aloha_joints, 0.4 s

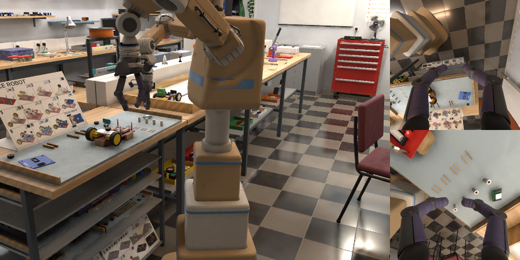R joints 103 54 -125 122 -65 -9 -128, 313 -350 107, 5 -2 -100, 22 -97 3, 23, tips 0 -20 130, 0 20 131. L joints 139 47 -121 128 -75 29 37, 308 308 301, 0 -1 -100, 63 78 -1, 31, tips 0 24 146, 0 -23 147. Torso joints 610. Base. Camera 182 1412 588, -6 -95 -32, -100 6 2
[2.430, 0.812, -2.120, 2.226, -1.310, 0.508, 0.647, 0.24, 0.000, 0.024, 0.146, 0.000, -0.023, 0.147, 1.792, 0.939, -2.175, 2.129, -1.139, -0.165, -2.240, 0.18, 0.000, -0.020, 0.130, 0.000, 0.020, 0.131, 0.610, 0.000, 0.000, 0.000]

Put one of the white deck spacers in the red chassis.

[2.433, 0.809, -2.119, 2.221, -1.313, 0.513, 0.644, 0.25, 0.000, 0.024, 0.146, 0.000, -0.024, 0.147, 1.707, 1.136, -2.188, 2.068, -1.096, -0.183, -2.278, 0.18, 0.000, -0.020, 0.130, 0.000, 0.020, 0.131, 0.609, 0.000, 0.000, 0.000]
